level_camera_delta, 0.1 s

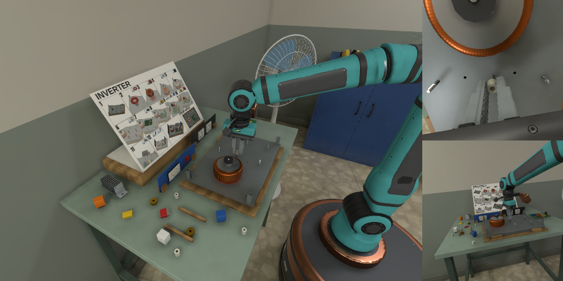R 95 493 628, 0 100 2, -93 0 36, 13. Base. Camera 1385, -1 58 82, 100 1 0

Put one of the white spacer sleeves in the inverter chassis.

R500507500500500500496 B500500500
